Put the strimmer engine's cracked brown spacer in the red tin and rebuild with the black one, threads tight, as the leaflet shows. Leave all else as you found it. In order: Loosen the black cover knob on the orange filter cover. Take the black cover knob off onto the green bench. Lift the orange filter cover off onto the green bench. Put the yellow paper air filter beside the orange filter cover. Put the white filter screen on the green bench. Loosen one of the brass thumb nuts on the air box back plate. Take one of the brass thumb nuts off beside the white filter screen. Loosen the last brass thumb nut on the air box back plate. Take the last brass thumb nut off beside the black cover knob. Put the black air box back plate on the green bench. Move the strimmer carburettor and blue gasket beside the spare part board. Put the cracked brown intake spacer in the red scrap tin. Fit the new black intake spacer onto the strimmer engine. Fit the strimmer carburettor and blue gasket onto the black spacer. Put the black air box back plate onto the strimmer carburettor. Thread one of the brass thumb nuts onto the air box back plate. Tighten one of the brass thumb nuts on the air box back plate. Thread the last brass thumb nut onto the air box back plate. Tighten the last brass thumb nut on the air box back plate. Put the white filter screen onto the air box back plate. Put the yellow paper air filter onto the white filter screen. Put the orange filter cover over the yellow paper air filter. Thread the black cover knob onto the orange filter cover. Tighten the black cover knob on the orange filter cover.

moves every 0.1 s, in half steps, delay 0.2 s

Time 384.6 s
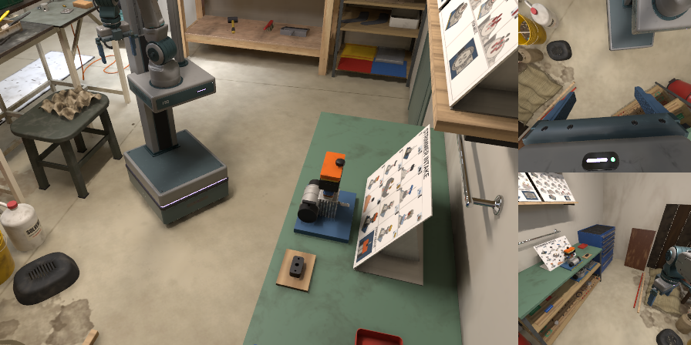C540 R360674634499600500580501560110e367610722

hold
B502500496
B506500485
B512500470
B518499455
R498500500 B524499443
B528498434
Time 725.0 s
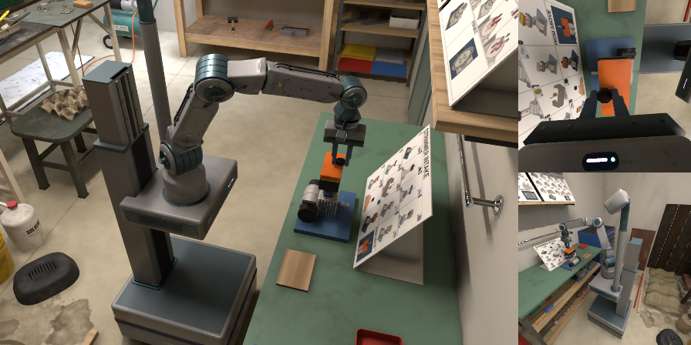C540 R556694494501600500406501535026e469622489

R500506498500620500500
R498506498502622502500
R498506498500622502500
R498506498500622502500
R498506498502620500500
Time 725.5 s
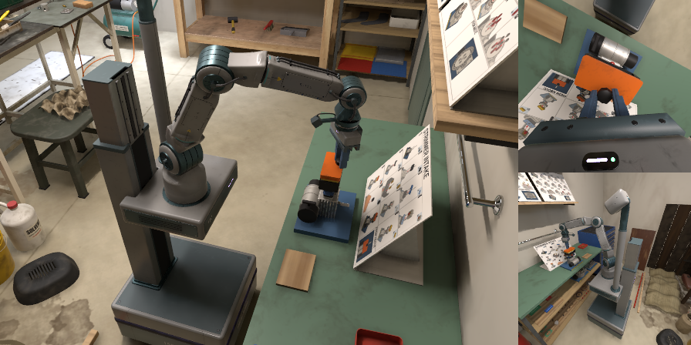C540 R556694494501600500488500599026e469620496

R498504498502620500500
R498504498502622500500
R498504498502622500500
R498504498502622500500e502498510
R498504500502622500500
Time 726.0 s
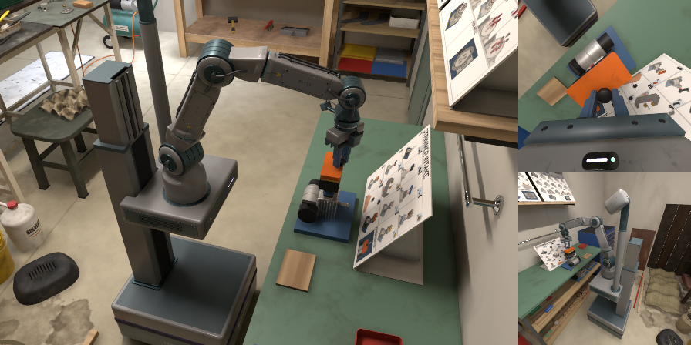C540 R556694494500600500583500556026e470618503

R498504500502620500500
R498504500500620500500
R498504500500622500500
R498502500500622500500
R498502500500620500500
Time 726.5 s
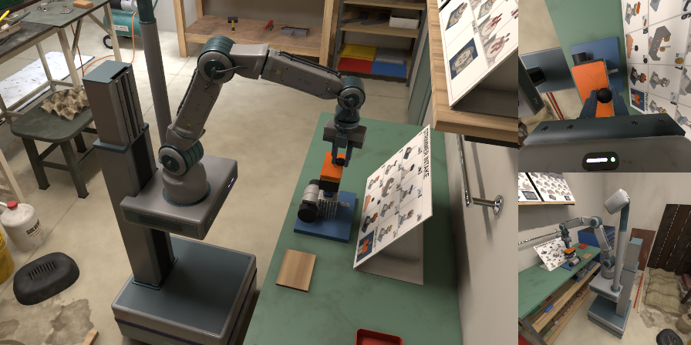C540 R556694494500600500582500442026e470617507

R498502500500620500500
R500502500502616502500
R500502500502584502500
R500504500502548500500e509500536
R500504498502532500500e515502560
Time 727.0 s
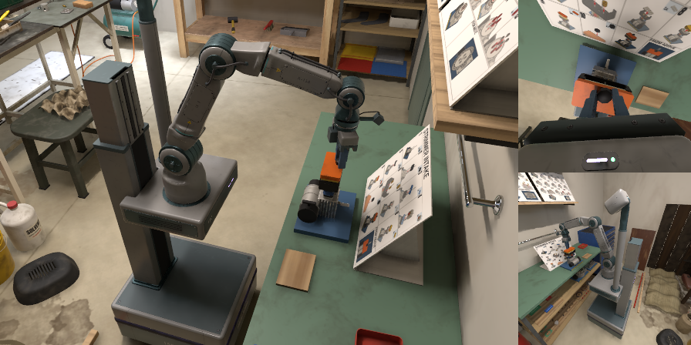C540 R556694494500600500501500400026e471617511

R500504498500528500500e521506568
R500504498500528502500e523510568
R500504498500526500500e525514566
R500502498500518500500
R500502498500508500500e508506520
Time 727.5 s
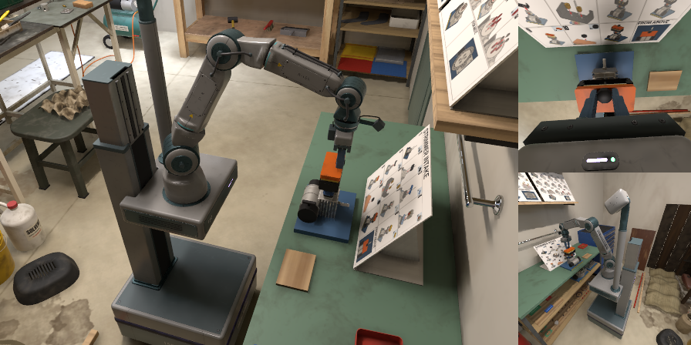C540 R556694494500600500471500404026e476619528

hold
hold
R500502498500500500510
R500502498500500500508
hold
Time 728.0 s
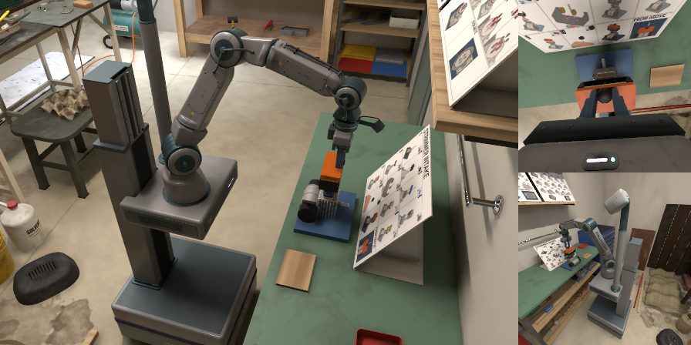C540 R556694494500600500468500405026e477620530

hold
R500500500500498500500
R500500500500472500500
R500498500500440500500
R500498500500410498500
R500498500500392498500
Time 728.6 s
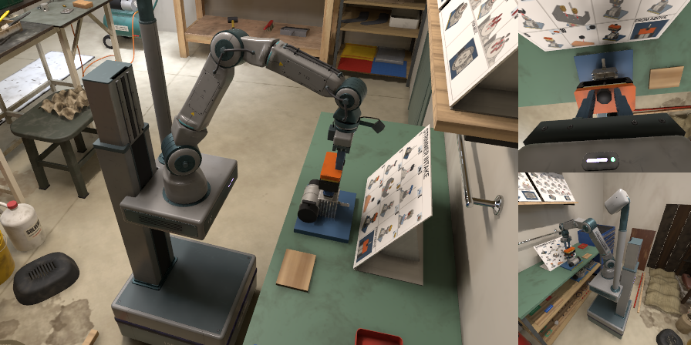C540 R556694494500600500481500402034e476619529

R500498500500384500500
R500498500500382500500
R500500500500380498500
R498500500500380498500
R500500500500382500500
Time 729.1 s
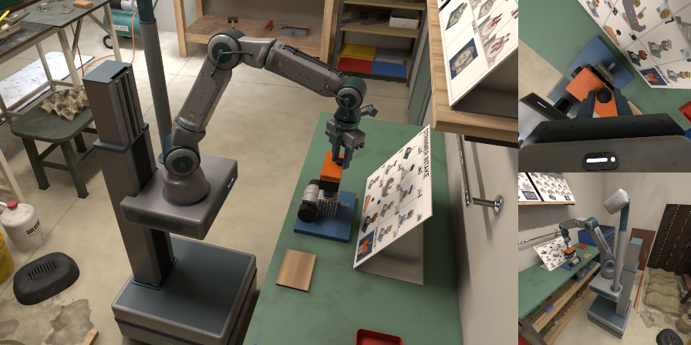C540 R556694494500600500565500424034e475618525

R500498500500382500500
R500498500500382500500
R500500500500382498500
R500500500500382498500
R500500498500380500500
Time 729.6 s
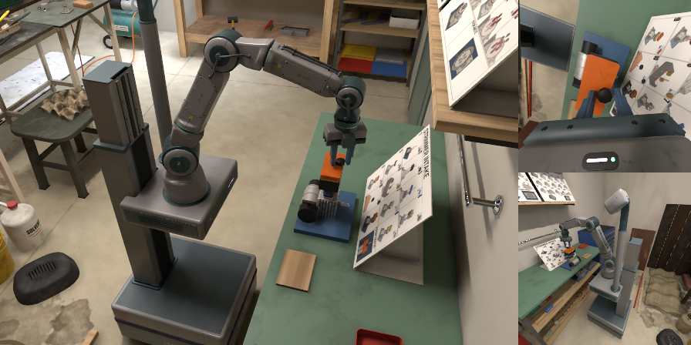C540 R556694494500600500597500522034e473618521

R500500498500380500500
R500502500500382500500
R500500500500382500500
R500498500500382500500
R500500500500380498500
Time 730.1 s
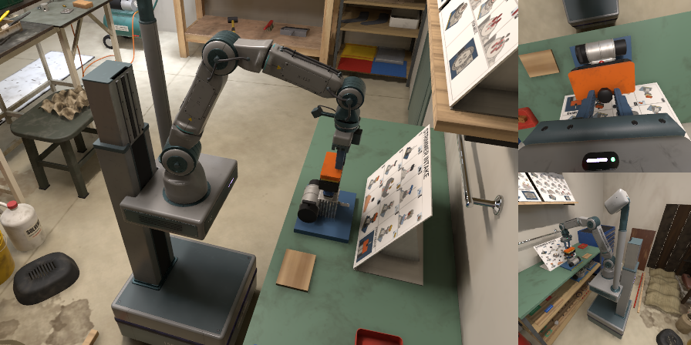C540 R556694494500600500525500597034e472617517

R500500500500380498500
R500500500500382500500
R500500500500382500500
R500500500500382498500
R498500500500382498500
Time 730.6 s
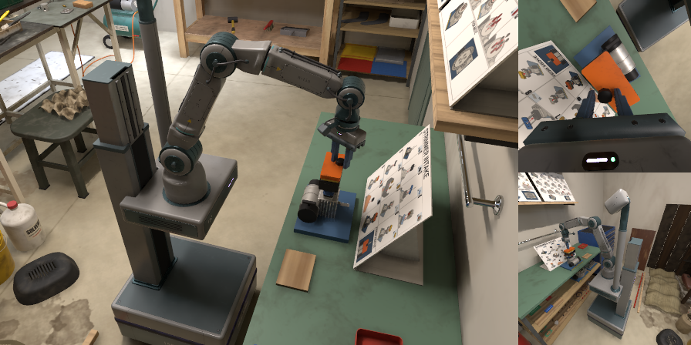C540 R556694494500600500419500558034e471617512

R500500500500380500500
R500500500500380500500
R500500500500382498500
R500500500500384498500
R500500500500394498500e498500496
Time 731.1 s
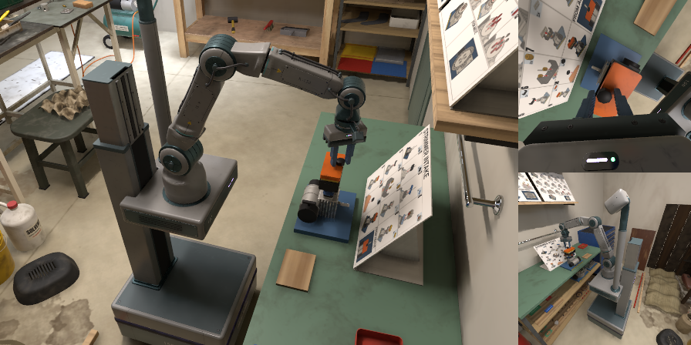C540 R556694494500600500411500455034e470617508

R500500500500408500500
R500498500500442500500
R500500498500476500500
hold
hold
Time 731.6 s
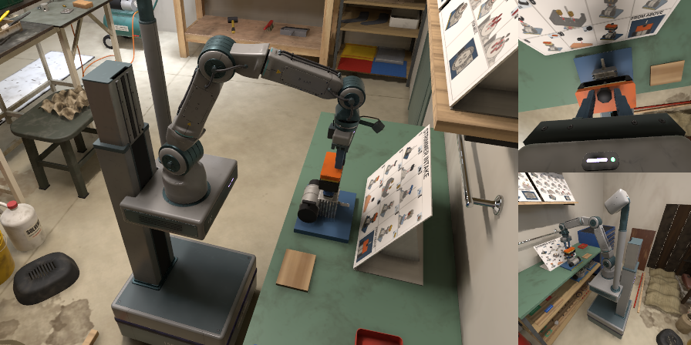C540 R556694494500600500466500406034e470617507

R500500500500502500488
hold
hold
hold
R500500498500502500494
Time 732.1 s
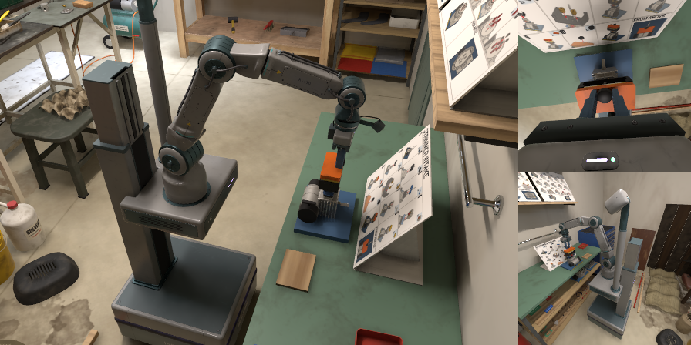C540 R556694494500600500467500405027e470618507

R500500498500528500500
R500500498500560500500
R500500498500590500500
R500500498500610500500
R500500498500618500500
R500500498500620500500
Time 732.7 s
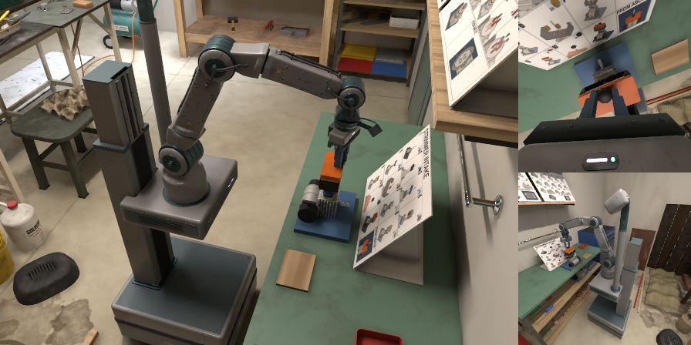C540 R556694494500600500434500425026e470617508

R500500498500620500500
R500500498500618500500
R500500498500618500500
R498500498500620500500
R498500498500620500500
